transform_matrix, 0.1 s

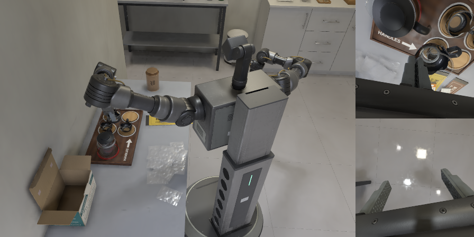R 551 -474 4, 41 -19 -89, -17 -98 13, 96. L 311 534 194, -4 -13 -99, 97 -24 -1, 4. Base. Camera -802 650 1175, 68 -29 -67, -38 -92 1
right matrix: 0.894 -0.169 0.414 0.551 -0.099 -0.977 -0.187 -0.474 0.436 0.126 -0.891 0.004; gripper: 0.096
left matrix: 0.232 0.972 -0.040 0.311 0.964 -0.235 -0.128 0.534 -0.134 -0.009 -0.991 0.194; gripper: 0.004
base: 0.000 0.000 0.000

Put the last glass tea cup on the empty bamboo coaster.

right matrix: 0.894 -0.169 0.414 0.551 -0.099 -0.978 -0.186 -0.474 0.436 0.125 -0.891 0.003
left matrix: 0.555 0.828 -0.075 0.365 0.821 -0.561 -0.110 0.505 -0.134 0.000 -0.991 0.184; gripper: 0.000
